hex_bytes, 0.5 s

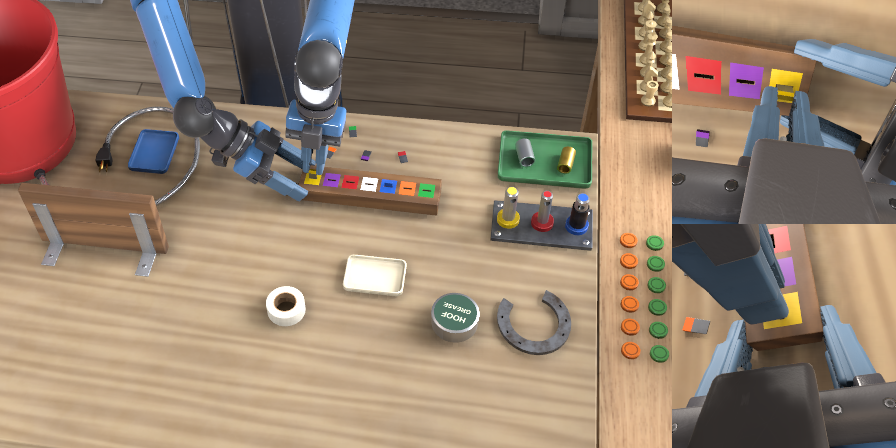R -130 1312 1138, 78 61 -15, -18 0 -98, 60. L -107 1279 1142, -10 99 -7, -98 -9 19, 13. Camera 1338, -4 79 62, 100 5 0

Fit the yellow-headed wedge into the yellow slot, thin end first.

80080080080080080078E7F880182989E7FE816F63
